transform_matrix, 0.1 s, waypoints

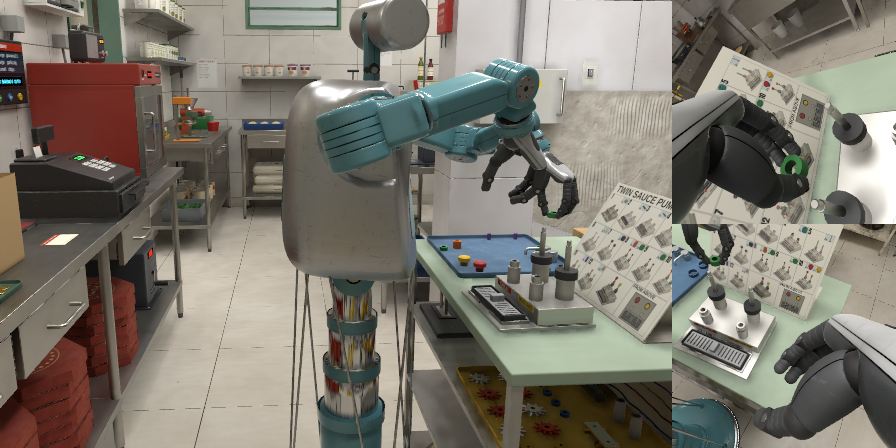R 258 -323 334, -35 43 -83, 94 13 -33, 40, tips 15 19 125, 21 74 125, 4 74 125. L 468 -28 230, -1 1 -100, -75 67 1, 18, tips 15 -29 124, 24 -61 125, 6 -62 125. Base. Camera -53 -1414 529, 1 97 -23, 100 -1 0
right matrix: 0.037 0.935 -0.351 0.258 0.893 0.127 0.431 -0.323 0.448 -0.330 -0.831 0.334; gripper: 0.040; thumb: 0.015 0.019 0.125; index: 0.021 0.074 0.125; middle: 0.004 0.074 0.125
left matrix: -0.665 -0.747 -0.005 0.468 -0.747 0.665 0.006 -0.028 -0.001 0.008 -1.000 0.230; gripper: 0.018; thumb: 0.015 -0.029 0.124; index: 0.024 -0.061 0.125; middle: 0.006 -0.062 0.125
base: 0.000 0.000 0.000

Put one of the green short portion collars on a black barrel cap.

right matrix: 0.033 0.935 -0.353 0.258 0.893 0.131 0.431 -0.323 0.449 -0.329 -0.831 0.334; thumb: 0.015 0.019 0.124; middle: 0.004 0.074 0.124
left matrix: -0.651 -0.759 -0.001 0.476 -0.759 0.651 0.004 -0.104 -0.002 0.004 -1.000 0.227; gripper: 0.003; thumb: 0.015 -0.037 0.122; index: 0.023 -0.057 0.124; middle: 0.006 -0.058 0.123
